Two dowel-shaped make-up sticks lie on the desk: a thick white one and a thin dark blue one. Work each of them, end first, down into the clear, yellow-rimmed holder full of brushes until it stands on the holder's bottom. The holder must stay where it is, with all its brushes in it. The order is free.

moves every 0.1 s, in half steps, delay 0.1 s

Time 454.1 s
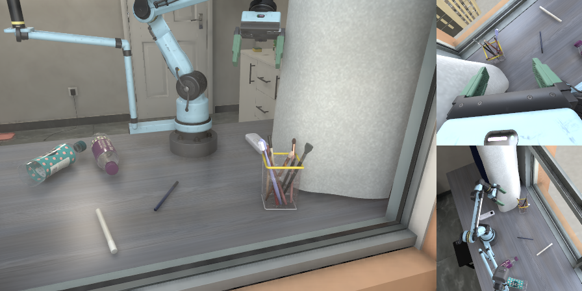C524 R523540461487581442402500521094

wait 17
R478526487504500499490
R455554474508502499478
R436576463510502497500
R431582460510502497467
R425586459510502497500
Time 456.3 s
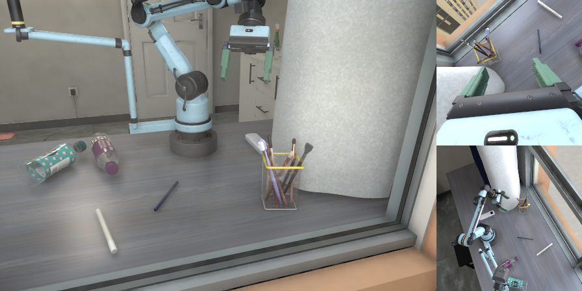C524 R514550456488584447402500521093

R423586461510502499464
R424584463510502499500
R424584467508502497484
R419586471508502497500
R416584478508500499495
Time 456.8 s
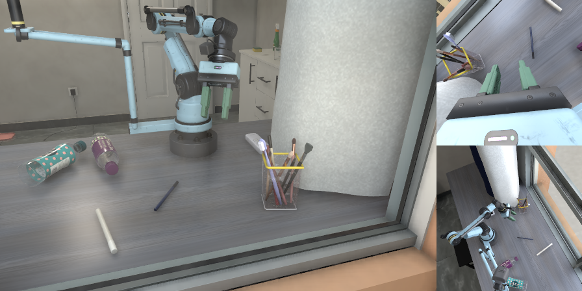C524 R494574446489589455403500523041

R413582490506500499500
R413580500504502499500
R424584508506504499500
R441584506510504497500
R463574505514504498500
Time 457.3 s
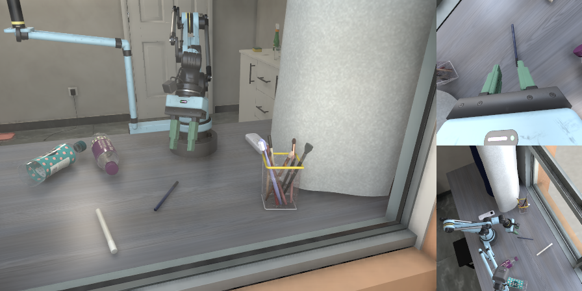C524 R475594445490591460403501525036

R482560501514504498500
R494540501512502498500
R498520500
hold
hold
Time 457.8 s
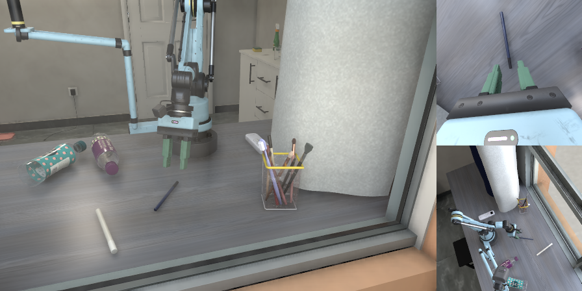C524 R472603446491594468404500526036

hold
R500520498
R501542496500502500500
R501548496
R500540498
R498532500
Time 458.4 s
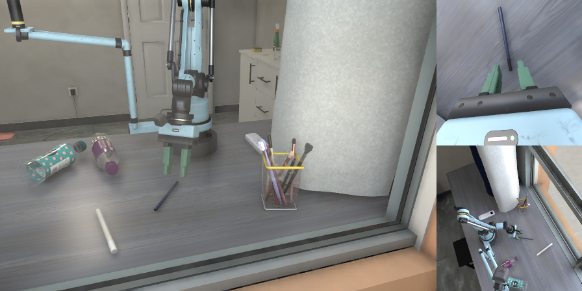C524 R472610445491594468404500527036

R498526498
R500516498
hold
hold
R500500500500500500464
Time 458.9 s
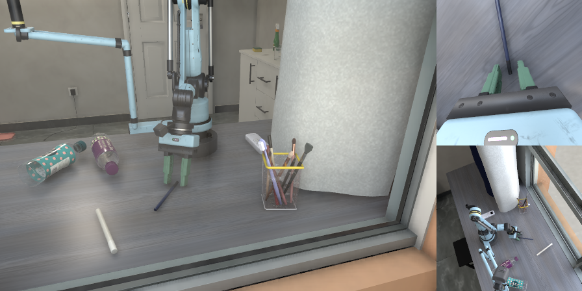C524 R472615445491594468404500527036

hold
hold
hold
hold
hold
hold
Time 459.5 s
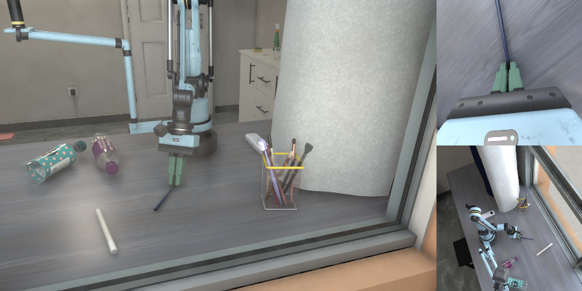C524 R472615445491594468404500527007

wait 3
R500480500
R502460498500502500500
R506448499501504496500
R519442495497514490500
R533436492496522485500
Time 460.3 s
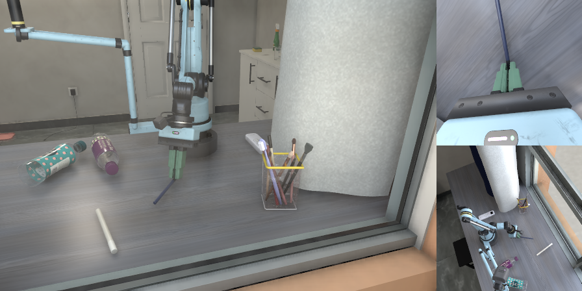C524 R473608444492595468404502529007

R546440490497530479500
R550452489497532477500
R552460487497534475500
R552462487499534476500
R552462487500534474500
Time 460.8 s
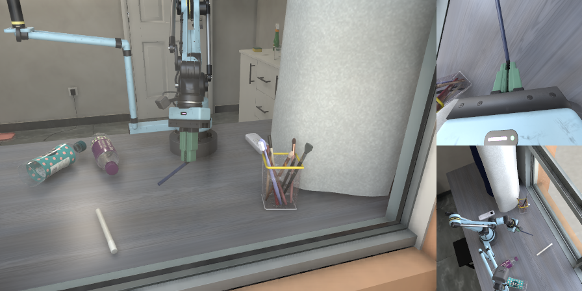C524 R484595442500594467417518552007

R552464487502534474500
R552464487502534474500
R550462487501534476500
R550462487501534476500
R550464487503532476500
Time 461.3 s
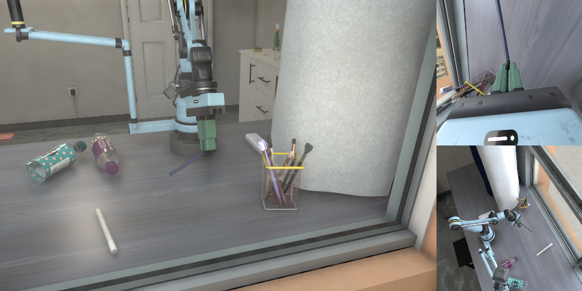C524 R495586439509594467438532572007

R552464487504532474500
R555462485506534475500
R555460485506534475500
R555460483506532473500
R555460483506532473500
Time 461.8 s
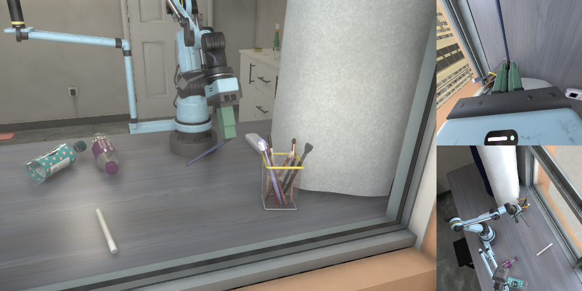C524 R510576435520592466472538588007

R555460481508532473500
R555460479508530473500
R558460478508530471500
R560460476508530471500
R560458476510528471500
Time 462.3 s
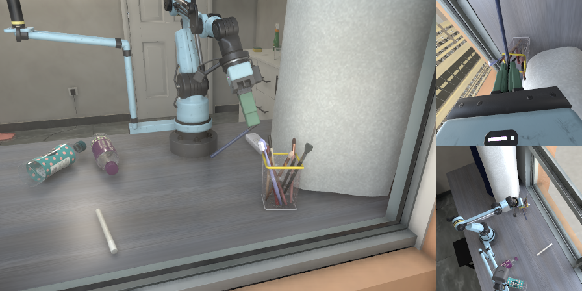C524 R523566430532588465505535593007

R562456474510528471500
R562456472510526471500
R563456470510526469500
R565456467511526467500
R567454465513524467500
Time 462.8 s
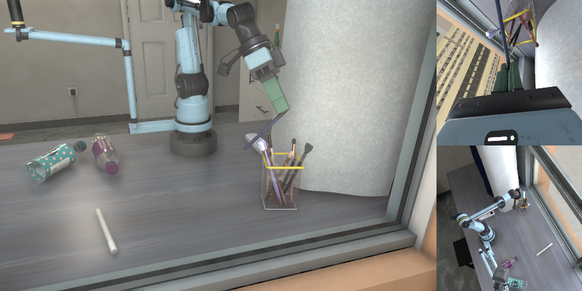C524 R539555423545582464534522591007

R570452461513522467500
R568452459513522467500
R566456461510520469500
R555464469508514475500
R539474477507510481500
